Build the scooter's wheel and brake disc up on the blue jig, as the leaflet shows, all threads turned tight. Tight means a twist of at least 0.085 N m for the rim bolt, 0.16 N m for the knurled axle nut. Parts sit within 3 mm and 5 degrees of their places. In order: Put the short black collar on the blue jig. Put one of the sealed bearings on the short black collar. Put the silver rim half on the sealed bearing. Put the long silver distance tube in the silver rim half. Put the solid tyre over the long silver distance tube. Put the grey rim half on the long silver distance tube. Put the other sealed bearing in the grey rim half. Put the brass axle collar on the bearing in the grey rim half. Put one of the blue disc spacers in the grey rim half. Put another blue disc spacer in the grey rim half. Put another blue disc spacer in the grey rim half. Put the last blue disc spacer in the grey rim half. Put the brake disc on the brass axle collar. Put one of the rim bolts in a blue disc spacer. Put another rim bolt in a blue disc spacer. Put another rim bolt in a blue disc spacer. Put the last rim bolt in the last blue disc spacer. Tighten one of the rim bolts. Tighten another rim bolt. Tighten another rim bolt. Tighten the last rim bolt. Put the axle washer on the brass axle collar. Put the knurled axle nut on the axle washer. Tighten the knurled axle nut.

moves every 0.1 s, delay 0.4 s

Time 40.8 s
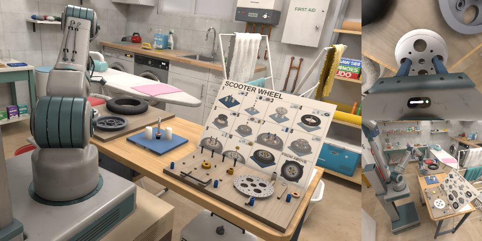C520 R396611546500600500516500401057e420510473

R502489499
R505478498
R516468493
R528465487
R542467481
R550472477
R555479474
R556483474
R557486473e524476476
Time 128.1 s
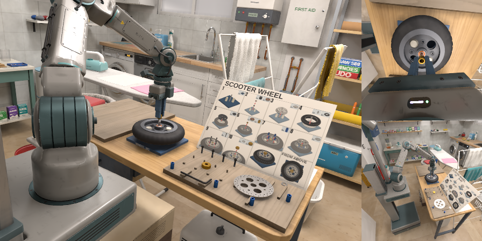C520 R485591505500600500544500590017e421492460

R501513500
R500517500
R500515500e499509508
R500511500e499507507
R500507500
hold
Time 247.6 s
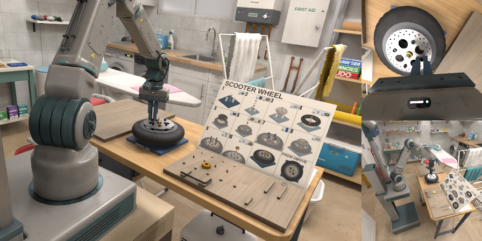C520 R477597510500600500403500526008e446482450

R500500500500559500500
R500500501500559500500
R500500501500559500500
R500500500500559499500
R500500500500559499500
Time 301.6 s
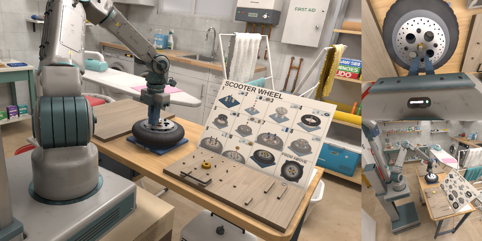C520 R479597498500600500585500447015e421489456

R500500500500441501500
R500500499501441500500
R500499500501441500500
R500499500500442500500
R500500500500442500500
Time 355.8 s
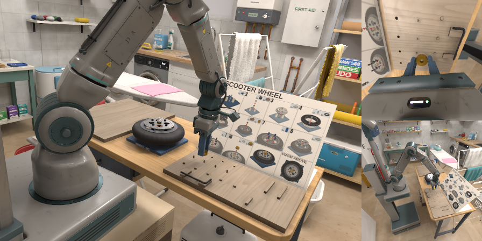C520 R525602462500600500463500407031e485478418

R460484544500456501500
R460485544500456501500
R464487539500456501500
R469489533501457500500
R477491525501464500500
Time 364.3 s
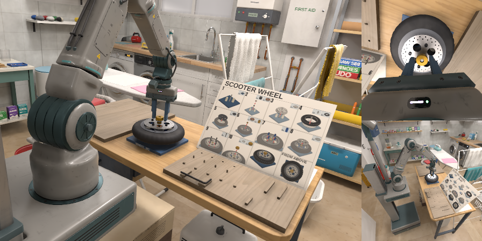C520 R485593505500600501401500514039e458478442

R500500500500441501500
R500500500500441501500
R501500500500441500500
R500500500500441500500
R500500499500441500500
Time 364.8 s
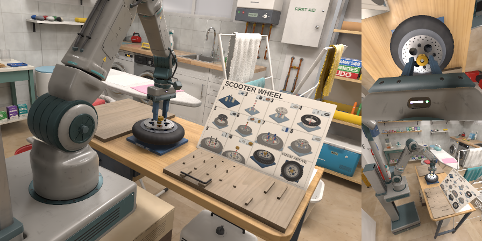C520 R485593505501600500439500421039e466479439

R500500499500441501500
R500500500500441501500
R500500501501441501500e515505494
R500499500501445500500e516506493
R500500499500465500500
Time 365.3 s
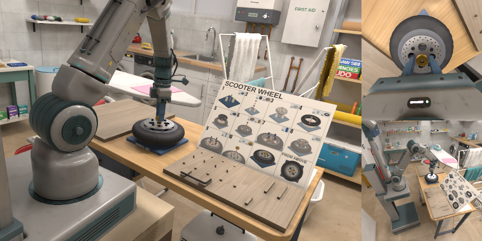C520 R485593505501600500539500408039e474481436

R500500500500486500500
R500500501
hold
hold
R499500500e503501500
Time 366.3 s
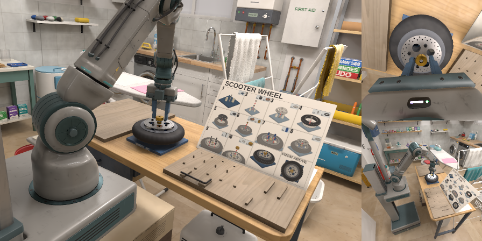C520 R485593505500600500598500479039e483484433

R499500501500524500500
R499500501500545500500
R499500501500557500500
R499500501500560500500
R499500501500560500500
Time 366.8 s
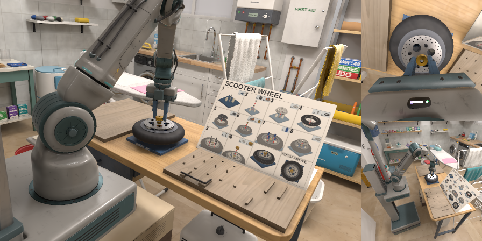C520 R485593505500600500597500477031e484484433

R499500501500560500500
R499500501500560500500
R499500502500560500500
R499500502500560500500
R499500502500560500500
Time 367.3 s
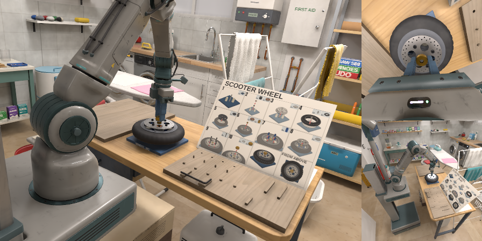C520 R485593505500600500539500408031e476481436

R499500502500560500500
R499500503500560500500
R499500503500559500500
R499500503500559500500
R499500503500560500500
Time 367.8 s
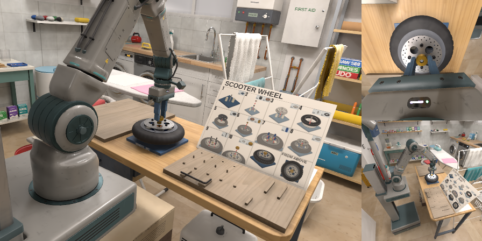C520 R485593505500600500439500421031e467479439

R499500503500560500500
R500500503500560499500
R500500503501560499500
R500500503501560499500
R500500503500560499500
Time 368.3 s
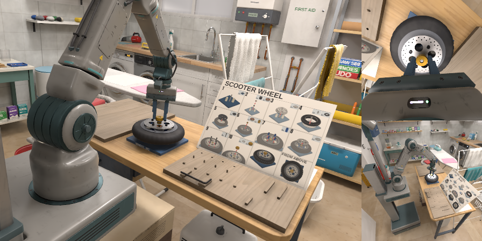C520 R485593505500600500401500514031e460479442

R500500503500560499500
R500500502500560499500
R500500502500560499500
R500500502500560499500
R500500502500560499500
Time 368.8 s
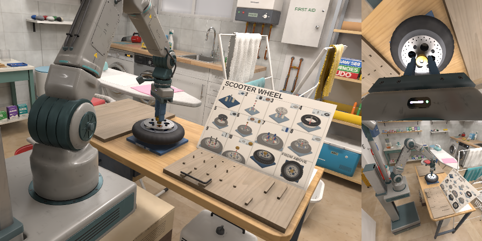C520 R484593505500600500464500593031e452479445

R500500502500560499500
R500500501500560500500
R500500501500560500500
R500500501500560499500
R500500501500559499500
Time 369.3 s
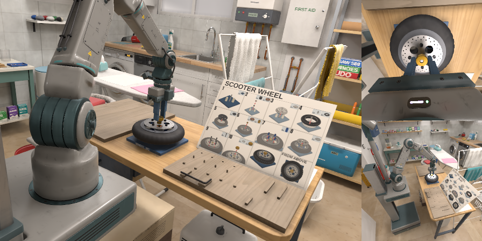C520 R484593505500600500564500577031e444481449

R500500501500559499500
R499500501500556499500e475513513
R499500501500537499500
hold
hold
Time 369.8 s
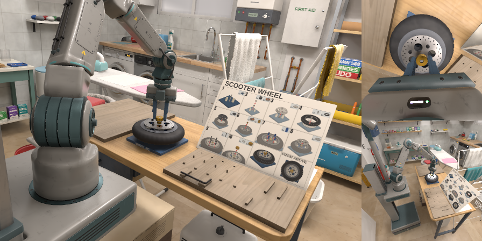C520 R485593505500600500598500482031e435484454

R499500501500500500500
R499500501500500500510
R499500501500500500508
hold
hold
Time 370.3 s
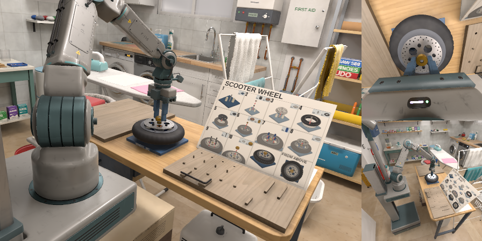C520 R485593505500600500576500434031e429488457

R501500500500496500500
R500500500500476500500
R500500500500454500500
R501499499500443500500
R501499499500441500500
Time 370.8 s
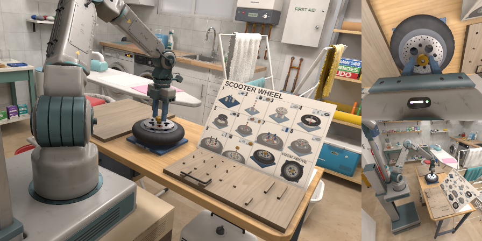C520 R484593505500600500575500434039e429488457

R500500500500441500500
R500500500500440500500
R500500500500440501500
R500500500500441501500
R500500500500441500500
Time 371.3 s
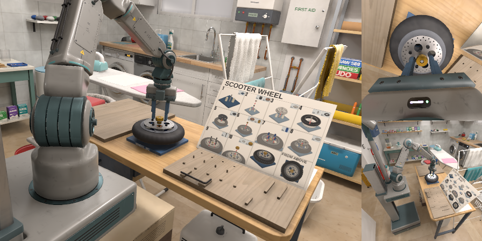C520 R485593505500600500600500503039e435484453

R500499500500440500500
R500500499500440501500
R500500500500441501500
R500500500500441500500
R500499500500441500500
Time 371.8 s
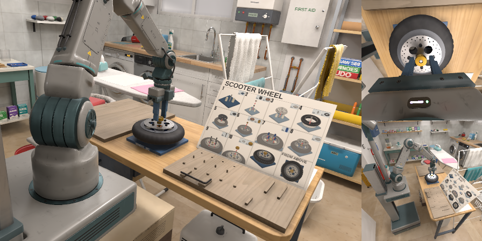C520 R485593506500600500546500589039e445481449

R500500500500441500500
R500500500500441501500
R500500500500440500500
R500499500500440500500e511500495
R500500499500441500500
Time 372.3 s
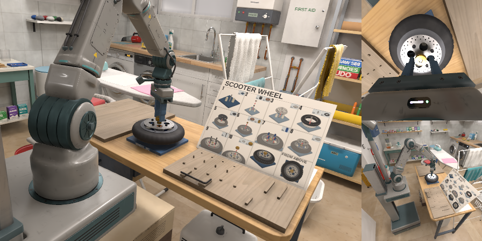C520 R484593505500600500445500583039e453479445

R500500500500441500500
R501500500500440500500
R500500500500440501500
R500500500500441501500
R500500500500441500500
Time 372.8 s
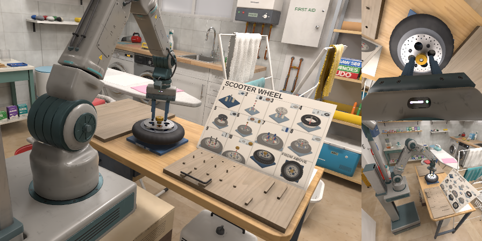C520 R484593505500600500400500492039e460479442

R500500500500441500500
R500500499500441500500
R500500500500440500500
R500500500500440500500
R500500500500441501500
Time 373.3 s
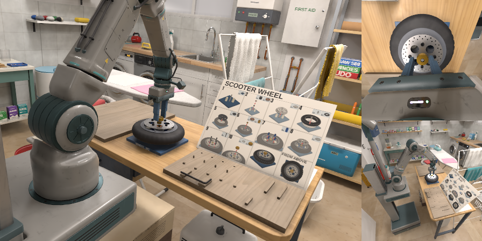C520 R485593506500600500459500409039e468480439

R500500500500441501500
R500500500501441500500
R500500500501444500500
R500500499500464500500
R500500500500486500500
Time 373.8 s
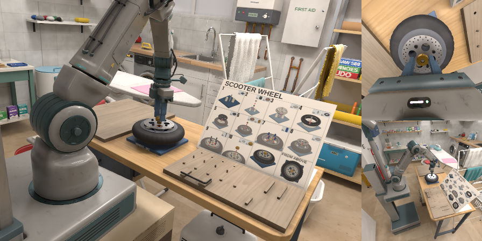C520 R484593505500600500560500420039e477482436

hold
hold
R501500500500501501462
hold
R499500500500500500500
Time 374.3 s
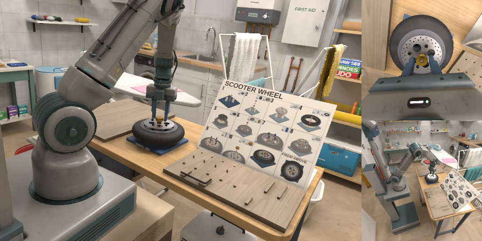C520 R485593505501600500598500482039e484484433

hold
R499500500500504500500
R499500500500523500500
R499500500500545500500
R499501500500557500500
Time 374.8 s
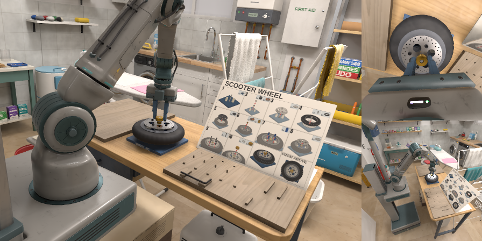C520 R485593505500600500598500481030e484484433

R498501500499560500500
R498501500499560500500
R498501500500560500500
R497501501500560500500
R497501501500560500500
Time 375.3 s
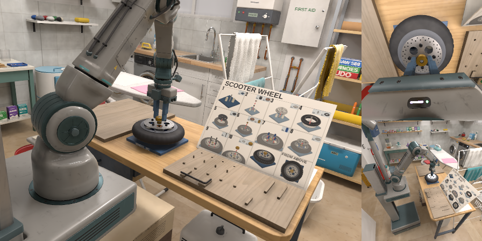C520 R485593505500600500576500435030e479482434

R497501501500559500500
R497501502500559500500
R497501502500560500500
R497501502500560500500
R497501503500560500500
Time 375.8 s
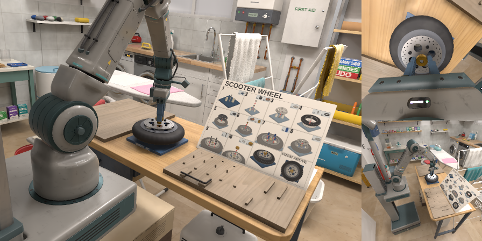C520 R485593505500600500480500402031e470480438

R498501503500560500500
R499501503500560500500
R499501503501560500500
R499501503501560500500
R499501503500560500500
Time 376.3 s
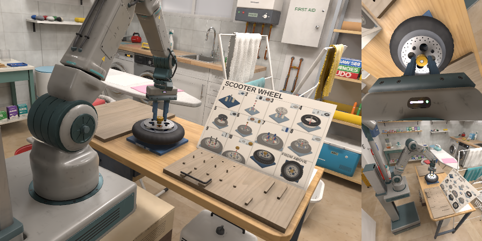C520 R485593504500600500405500470031e462479441

R500501503500560499500
R500501503500560499500
R500501503500560499500
R500501502500560499500
R500501502500560499500
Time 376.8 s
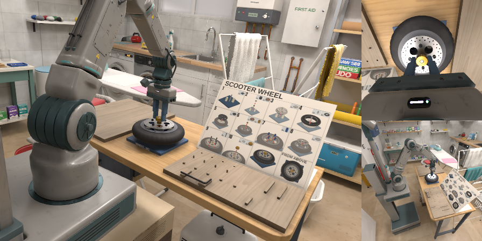C520 R484593505500600500427500568031e455479444

R500501502500560499500
R500501501500559499500
R500501501500559499500
R500501501500560500500
R500501500500560500500
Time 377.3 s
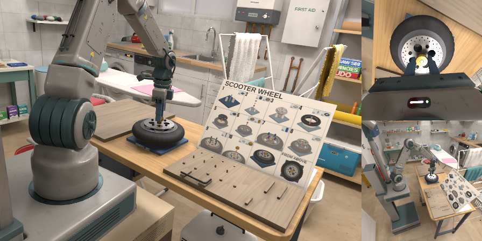C520 R484594505500600500524500597031e447480448

R500501500500560499500
R500501500499560500500
R499501500499560500500
R499501500499556499500e476513512
R499500500500536499500
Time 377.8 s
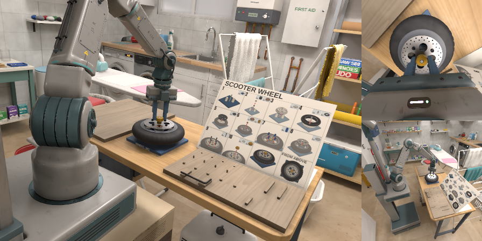C520 R485594505500600500596500526031e439483452

hold
R498500500500502500500
hold
R498500500500500500510
R498500500500500500508
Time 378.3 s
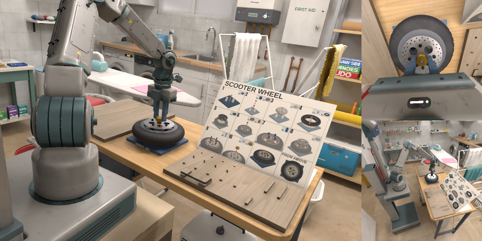C520 R485594505500600500578500437031e429487457

R500500500500496500500
R501500500499476500500
R501500500500455500500
R500500500500444500500
R501500499500441501500
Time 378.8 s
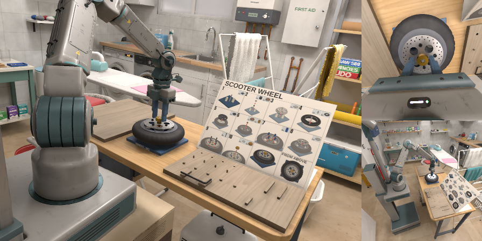C520 R484594505500600501577500436039e429488457

R500500500500441501500
R500500500500441500500
R500499499500441500500
R500500500500441500500
R501500500500442501500
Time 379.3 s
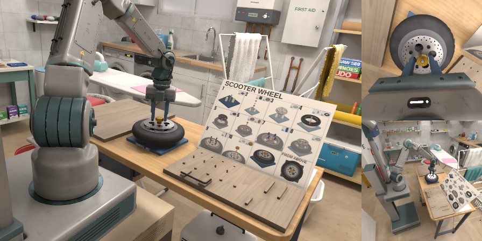C520 R484594505500600500600500504039e436484453

R500500500500442501500
R500500500500441501500
R500500500500441500500
R500499500500442500500e512497494
R500500499500442501500
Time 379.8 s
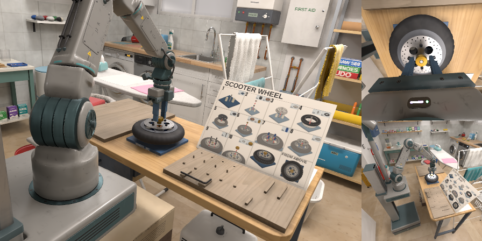C520 R484594505500600500546500589039e445481449

R500500500500441501500
R500500500500441500500
R500499500500441500500
R500500499500441501500
R501500500500442501500
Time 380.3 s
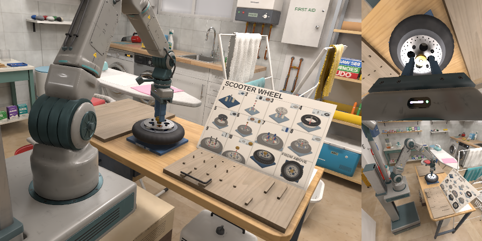C520 R484594505500600500446500584039e452479446

R500500500500442500500
R499500500501441500500
R500500500500441501500
R501500500500441501500
R500500500500442500500
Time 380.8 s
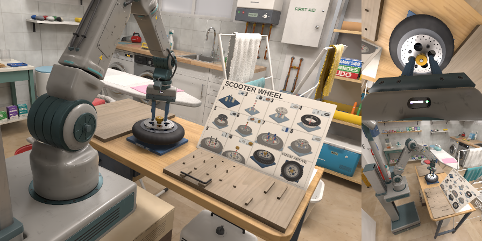C520 R485594505500600500400500495039e461479442

R499500499501442500500
R500500500500441500500
R501500500500441500500
R500500501500441500500
R500500499500442501500e515504494
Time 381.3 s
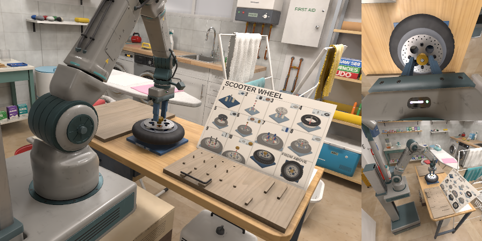C520 R484594505500600500455500411039e468480439

R500500500500442501500
R500500500501441501500
R500500500501445500500
R500500499500465500500
R500500500500486500500
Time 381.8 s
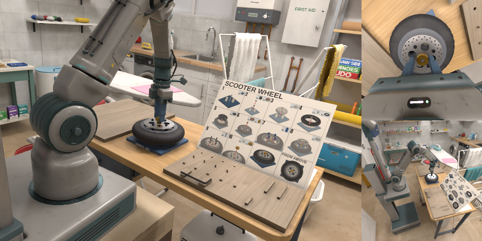C520 R484594505500600500555500417039e477482436

hold
hold
hold
hold
hold
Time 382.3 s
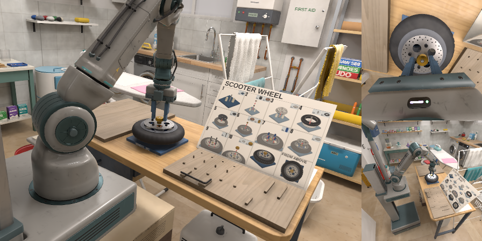C520 R484594505500600500597500475039e483484433

R501500500500500500462
hold
R500500500
hold
R500500500500504500500
R500500500500523500500
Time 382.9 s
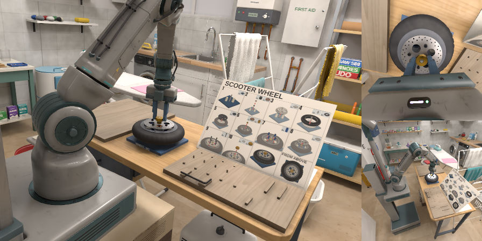C520 R485594505500600500597500475031e483484433

R500500500500544500500
R500500500500556500500
R500500500500558500500
R500500500499558500500
R500500500499558500500
R500500500500558500500
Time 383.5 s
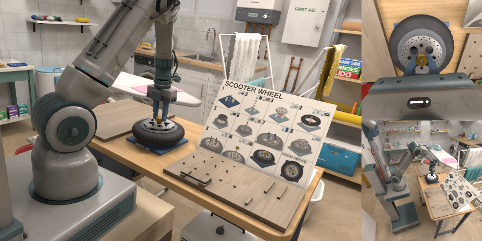C520 R485594505500600500579500438031e480483434

R500500501500558499500
R499500501499557499500
R500500501499557500500
R500500501500558500500
R500500501500558500500
